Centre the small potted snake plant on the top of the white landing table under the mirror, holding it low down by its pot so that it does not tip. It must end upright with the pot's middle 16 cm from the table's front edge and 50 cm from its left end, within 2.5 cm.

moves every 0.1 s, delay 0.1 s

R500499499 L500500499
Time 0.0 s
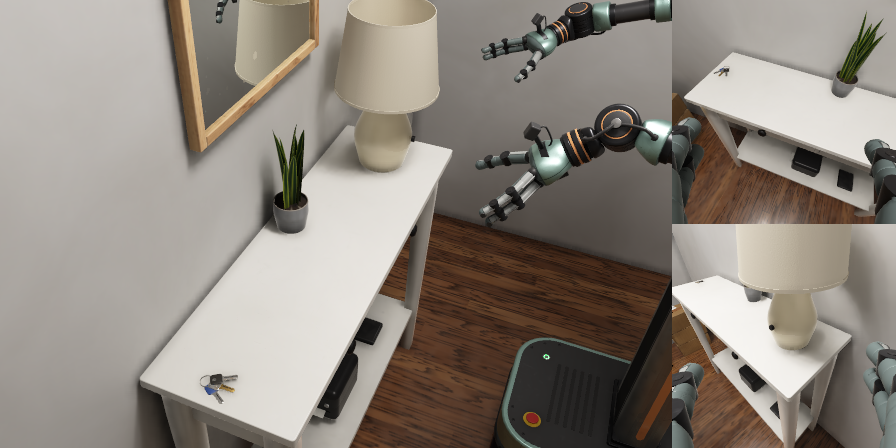C539 R611687641414538465462498592126t500425646i512574647m488574647e725632627 L571671481419559508508497600126t500575645i512426647m488426647e681631429

R500500499 L500501499
R500504499e500505500 L500504499e500505500
R500509500e500510500 L501509499e500510500
R500514500e501516501 L501515500e500516500
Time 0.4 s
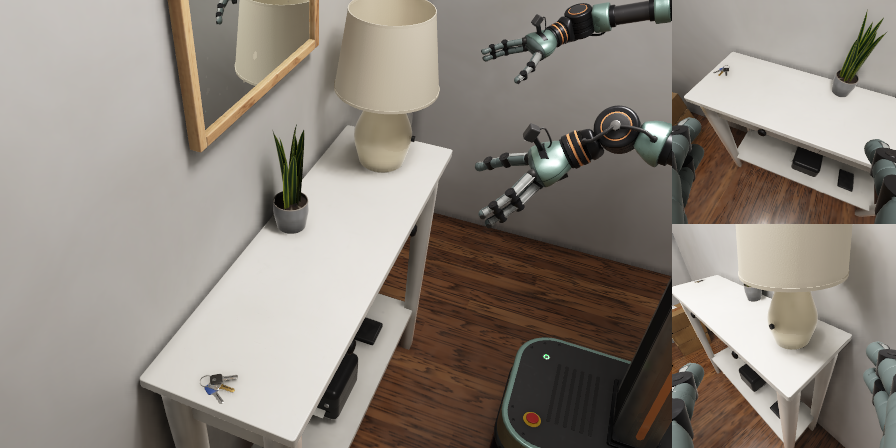C539 R611689641414538465461498592126t500425646i512574647m488574647e725633627 L571672481419559508508498600126t500575645i512426647m488426647e681631429

R500518500e501519501 L500519500e500520500
R500523499e499523499 L500523500e500522501
R500527499e497526497 L500527499e502523503
R500526499e498525497 L500527499e502523503
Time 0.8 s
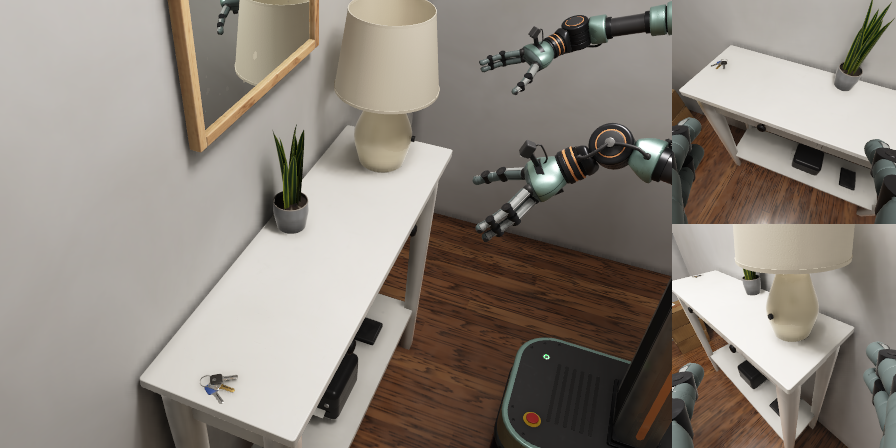C539 R611699641414538465462498592126t500425646i512574647m488574647e725644627 L571682481419559508508498600126t500575645i512426647m488426647e682642430

R501523500e499522499 L500523499e501522501
R501519500e501520501 L501519499e500520499
R501519499e501520501 L501519499e500520499
R500520499e500521500 L500521500e500521500
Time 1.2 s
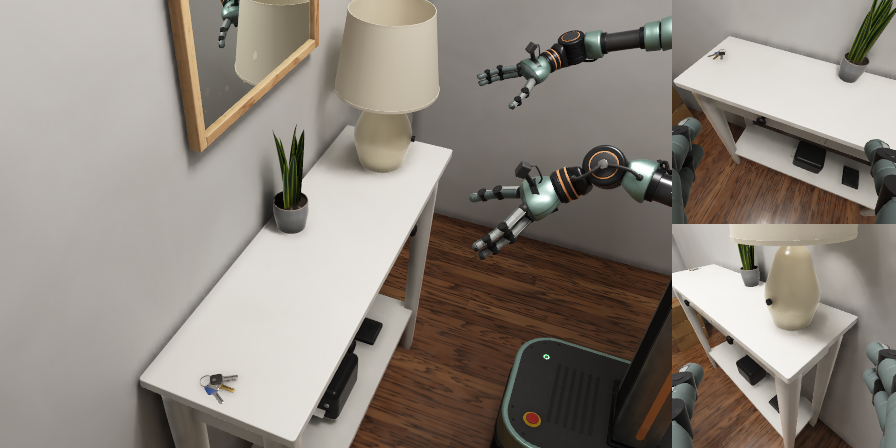C539 R611707641414538465462498592126t500425646i512574647m488574647e724651626 L571691481419559508508498600126t500575645i512426647m488426647e682648430

R500520499e500521500 L500521500e500521500
R500520499e500521500 L500521499e500521500
R500520499e500521500 L500520499e500521499
R500519500e500520501 L500519499e500520499
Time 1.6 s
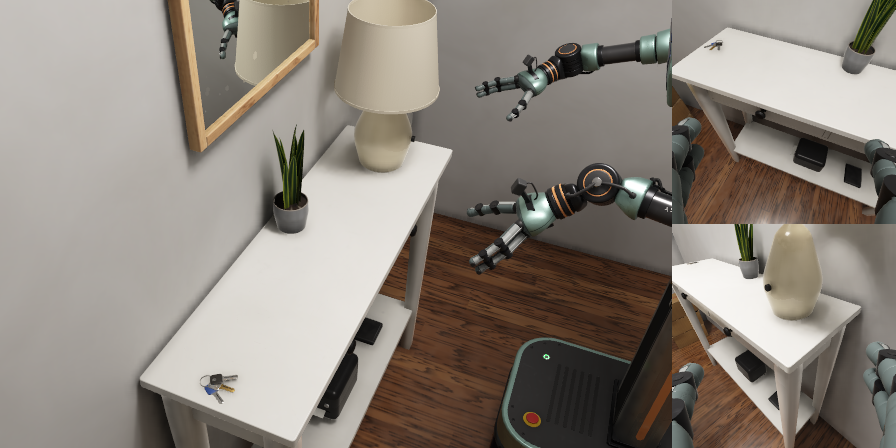C539 R611716641414538465462498592126t500425646i512574647m488574647e725660626 L571700481419559508508498600126t500575645i512426647m488426647e682657430

R500519500e501520501 L501519500e500521499
R501520500e501521501 L501520500e500522499
R501523499e500523499 L500523499e500523501
R500521499e500522500 L500521499e500521500
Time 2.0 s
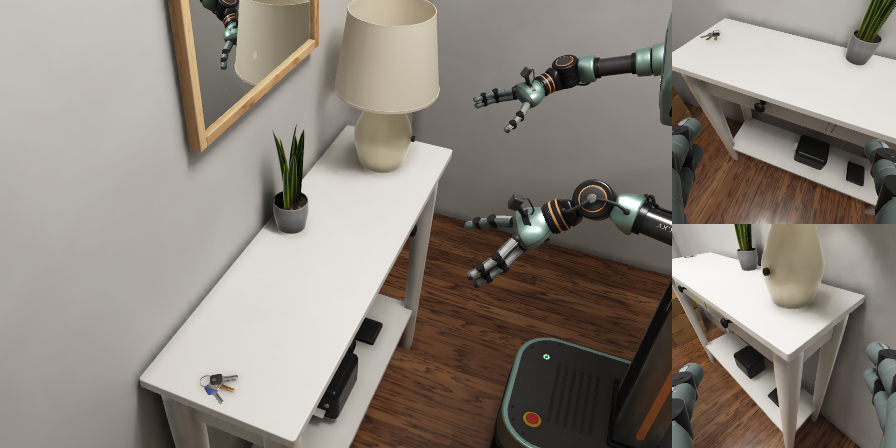C539 R612726641414538465462498592126t500425646i512574647m488574647e725671626 L571710481419559508508498600126t500575645i512426647m488426647e682668430

R500520499e500521500 L500520499e500521500
R500519500e501520501 L500520499e500521499
R500520500e500521500 L500521500e500521500
R500520500e500521500 L500520500e500521500
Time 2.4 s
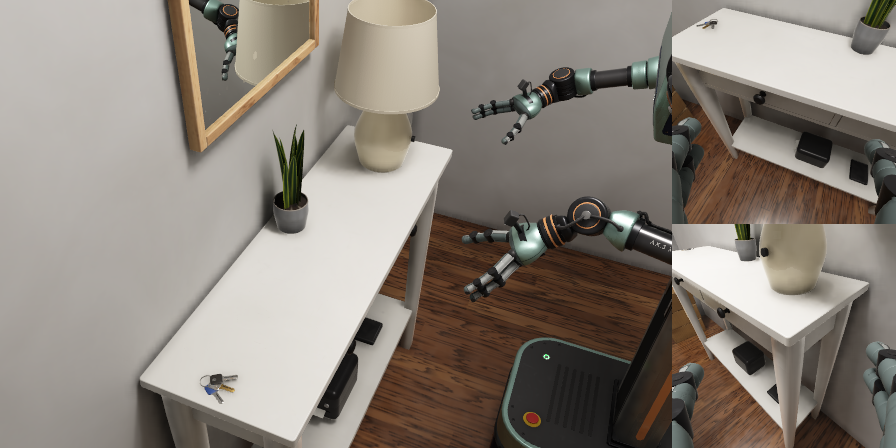C539 R611735641414538465462498592126t500425646i512574647m488574647e725680627 L571718481419559508508498600126t500575645i512426647m488426647e682677430

R500520499e500521500 L501520500e500521500
R500521499e500522500 L500521499e500521500
R501520499e501521500 L500521499e500521499
R501517500e502519502 L500517499e498520497
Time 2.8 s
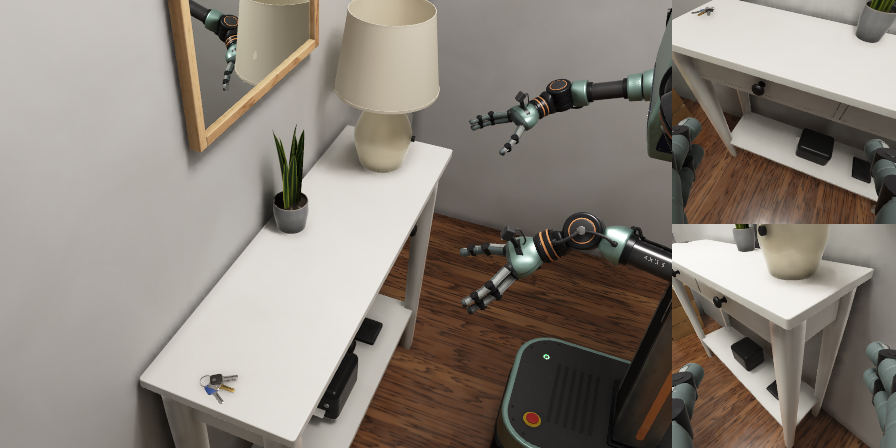C539 R611743641414538465462498592126t500425646i512574647m488574647e725686626 L571726481419559508508498600126t500575645i512426647m488426647e682684430

R500512500e503515504 L501512500e498517496
R500505499e502508502 L501506500e498510497
R500501499
L500500499
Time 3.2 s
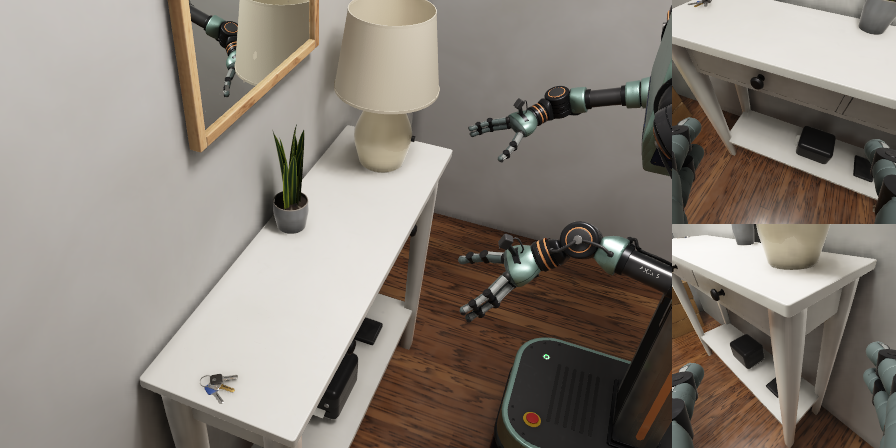C539 R611747641414538465462498592126t500425646i512574647m488574647e726692628 L571730481419559508508498600126t500575645i512426647m488426647e681691429

hold
hold
L492500505500501501500t500497500i500504500m500504500
L483500511501502501500t500496501i500503501m500503501
L474499517501504502500t500489504i500508503m500508503
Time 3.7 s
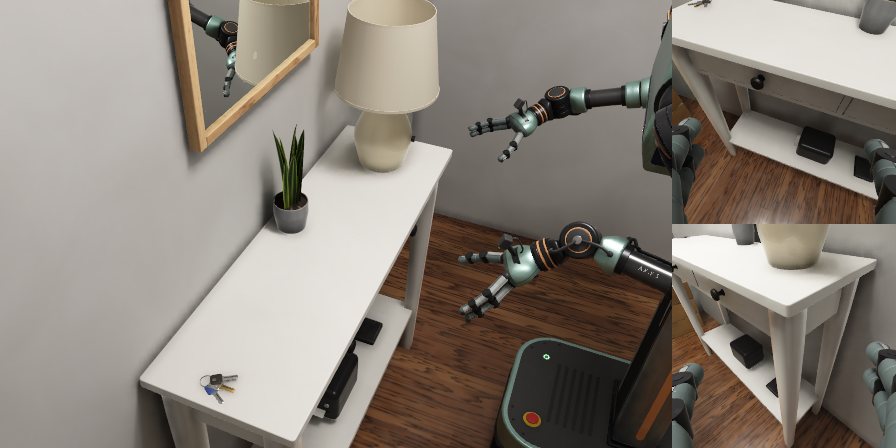C539 R611747641414538465462498592126t500425646i512574647m488574647e725692627 L570730482419558508508498600126t500574646i512427647m488427647e681692430

L467499522501505503500t500497501i500502501m500502501
L462498526501506503500t500491502i500508502m500508502
L458498530501506503500t500484503i500513503m500513503
L458498531501506503500t500505498i500497498m500497498
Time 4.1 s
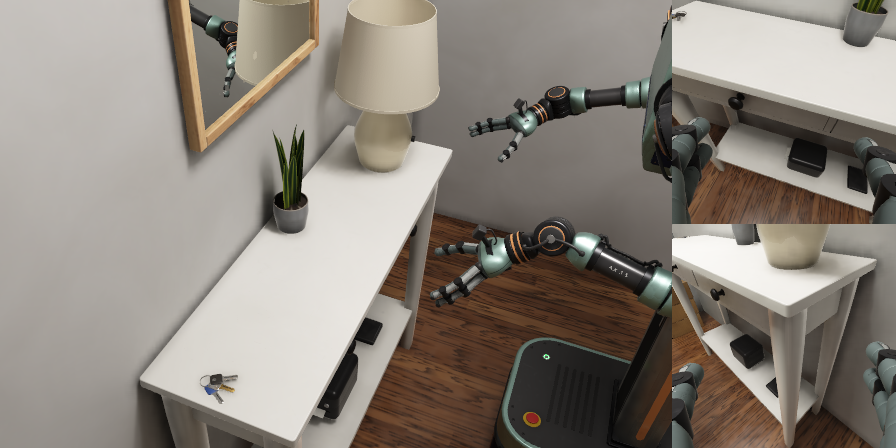C539 R611747641414538465462498592126t500425646i512574647m488574647e725692627 L554730492418555515516497599112t500564648i512435649m488435649e668705444

L459498532501506503500
L459498532501506502500t500512496
L459498533501506502500
L460497533500506502500
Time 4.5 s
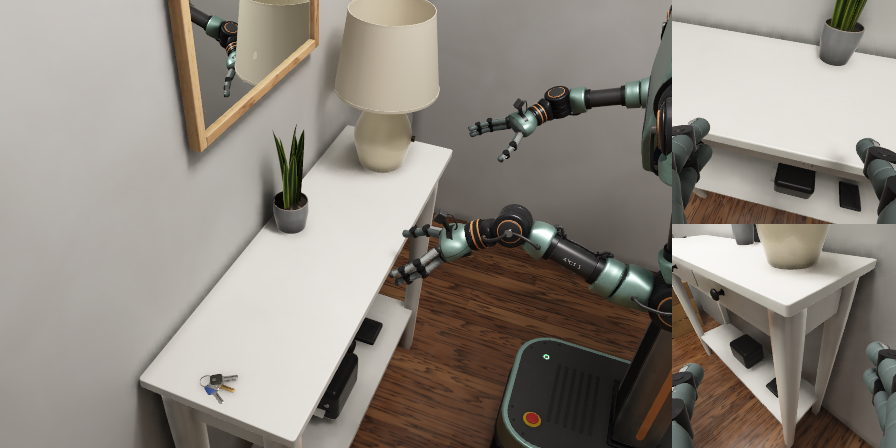C539 R611747641414538465462498592126t500425646i512574647m488574647e725692627 L539730504417552522523497597121t500570646i512432647m488432647e657711456

L460496534500506503500
L461496533500505503500
L463497533500505502500
L466497531500505501500
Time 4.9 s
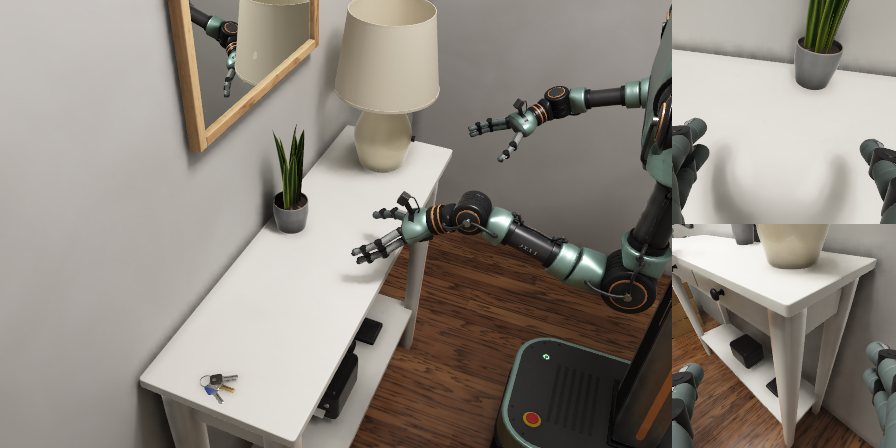C539 R611747641414538465462498592126t500425646i512574647m488574647e725692627 L519728520418549529532498595124t500571646i512430647m488430647e637713474

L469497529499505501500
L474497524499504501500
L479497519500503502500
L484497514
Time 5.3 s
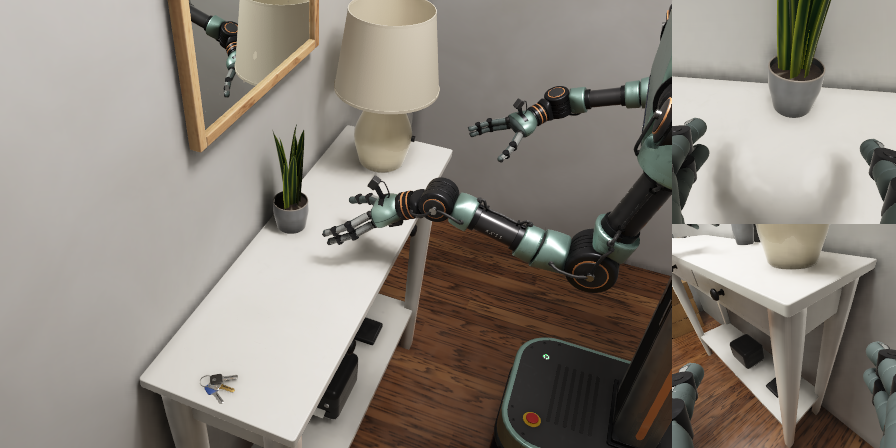C539 R611747641414538465462498592126t500425646i512574647m488574647e726692627 L506727532419548533538500593124t500571645i512430647m488430647e625710482

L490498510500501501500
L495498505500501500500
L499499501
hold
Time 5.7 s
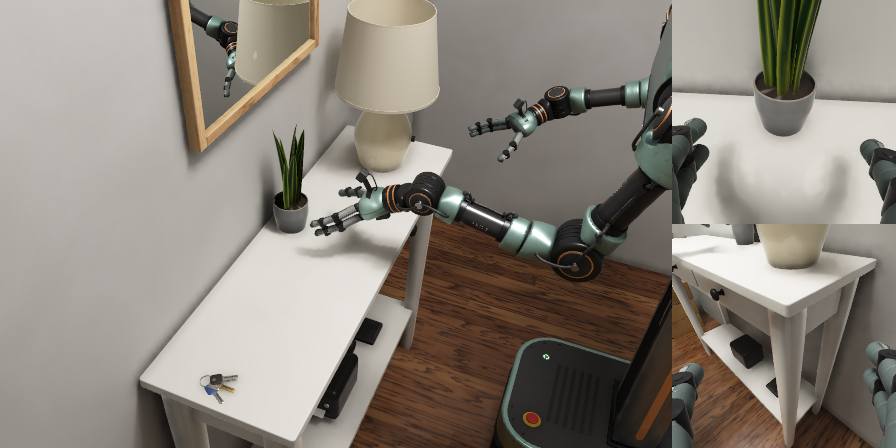C539 R611747641414538465462498592126t500425646i512574647m488574647e726692627 L502727536419547535539500592124t500571645i512430647m488430647e622709485

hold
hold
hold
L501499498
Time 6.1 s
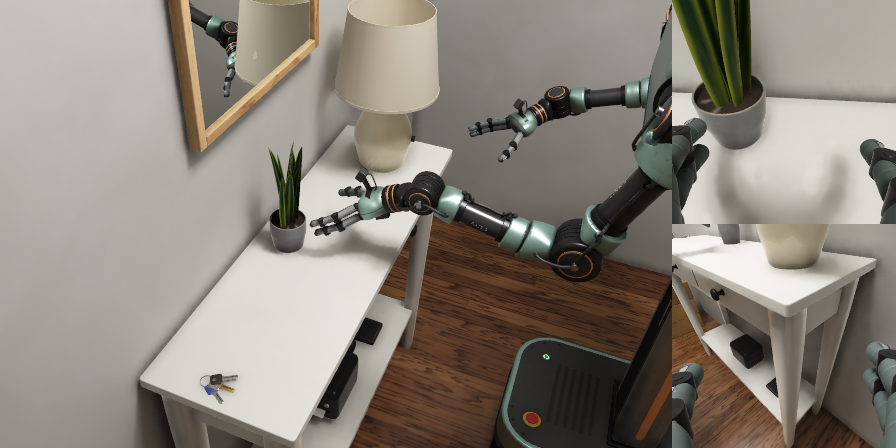C539 R611747641414538465462498592126t500425646i512574647m488574647e726692627 L502727536419547535539500592124t500571645i512430647m488430647e622709485

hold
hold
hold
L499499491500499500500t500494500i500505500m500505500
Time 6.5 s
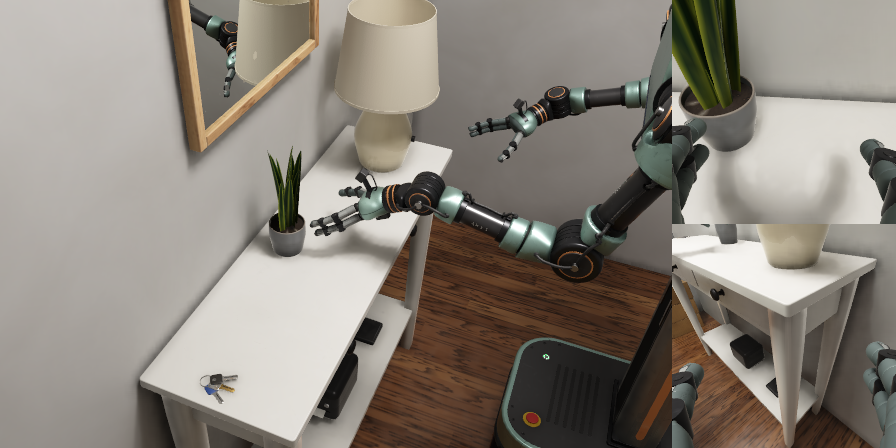C539 R611747641414538465462498592126t500425646i512574647m488574647e726692627 L502727536419547535539500592124t500571645i512430647m488430647e622709484

L496500483500498500500
L492502476500496500500t500498500i500501500m500501500
L488505472500495500500t500492502i500506502m500506502
L479510475500493500500t500499501i500502501m500502501
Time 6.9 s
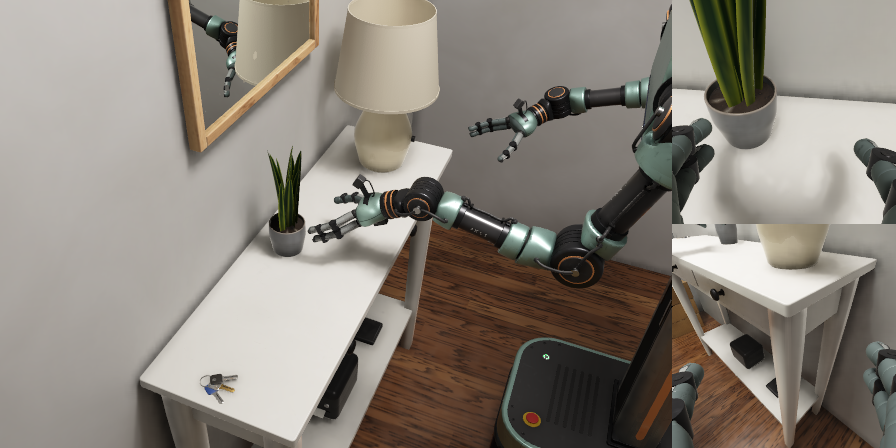C539 R611747641414538465462498592126t500425646i512574647m488574647e726692627 L500728529418547532536500593115t500567646i512434647m488434647e621709481

L471514483500493501500t500491502i500509501m500509501
L468514494500495501500t500484502i500514501m500514501
L470513502500497500500t500500499i500498499m500498499
L474509505t500509497i500492498m500492498
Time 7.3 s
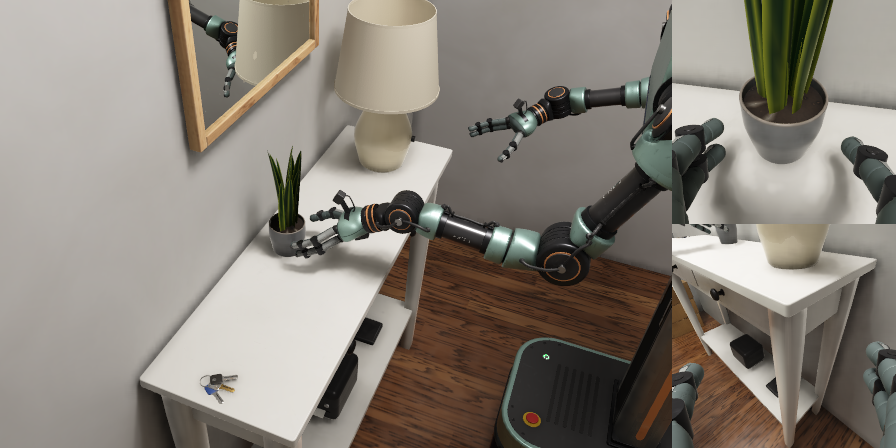C539 R611747641414538465462498592126t500425646i512574647m488574647e726692627 L486734523415547525528500596092t500554648i512445649m488445649e611705480

L479507505
L484504504
L489502503
L494501502t500501500
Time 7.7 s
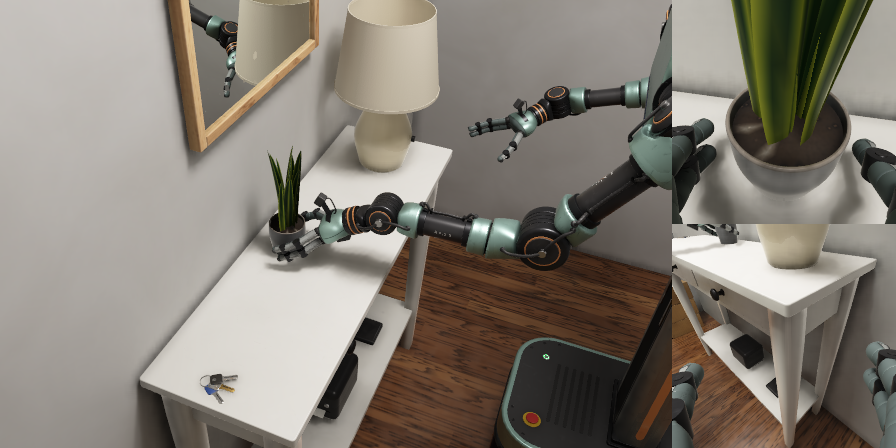C539 R611747641414538465462498592126t500425646i512574647m488574647e726692627 L479737525415547524527500596112t500565645i512436647m488436647e603700484

hold
hold
hold
Lt500495500i500504500m500504500
L501499499t500494500i500505500m500505500
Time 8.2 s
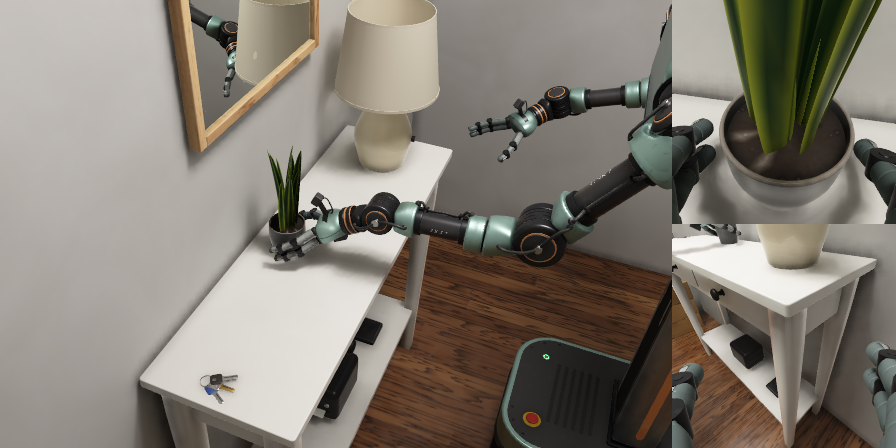C539 R611747641414538465462498592126t500425646i512574647m488574647e726692627 L478737525415547524527500596111t500565645i512437647m488437647e602700484

Li500505500m500505500
Lt500497500i500505500m500505500
Li500505500m500505500
Lt500498500i500505500m500505500
Lt500497500i500506500m500506500
